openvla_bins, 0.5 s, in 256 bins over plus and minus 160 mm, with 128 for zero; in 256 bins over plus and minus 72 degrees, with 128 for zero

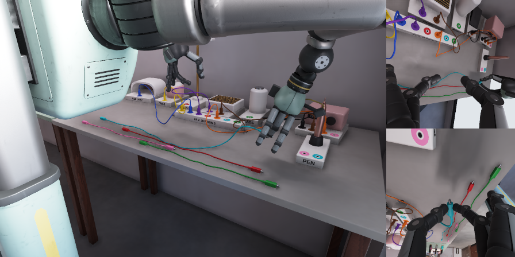R 226 9 727, -32 78 54, -33 44 -84, 7, tips 0 -13 144, 23 78 145, 0 11 146, -23 80 144. L 2 -178 862, 55 75 38, 77 -28 -57, 39, tips 0 30 145, 23 -103 129, 0 -28 147, -23 -102 129. Base. Camera 1180, -1 -92 -39

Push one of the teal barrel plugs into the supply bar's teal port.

67 62 185 165 97 144 0 128 128 128 128 128 128 128 128 128 128 126 128 159 147 113 128 136 131 80 128 128 128 128 128 128 128 128 128 128 128 128 128 128 128
